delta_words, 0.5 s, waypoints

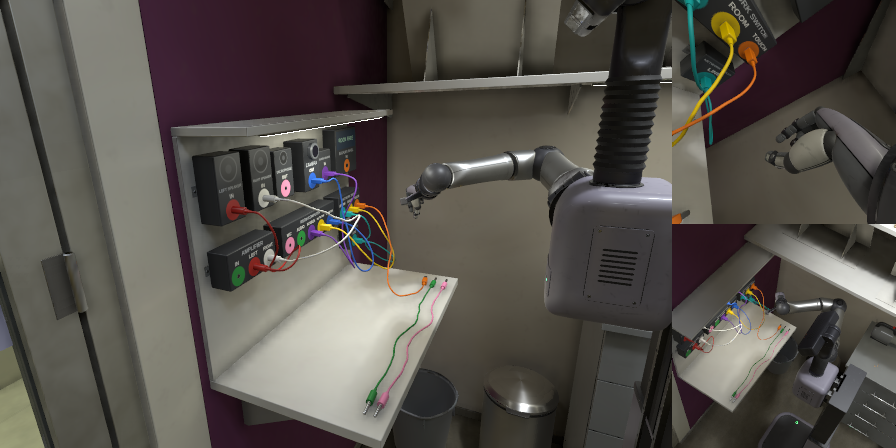R 214 321 1130, 5 92 39, -23 -37 90, 8, tips 13 25 105, 13 54 106, 5 37 62, -8 34 55. Base. Camera 534, -1 30 96, 100 4 0

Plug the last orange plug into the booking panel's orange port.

R right 55 down 114 near 58 tipaway 7 ccw 20 tipright 31 close 1t500500500i500500500m500500500r500500500
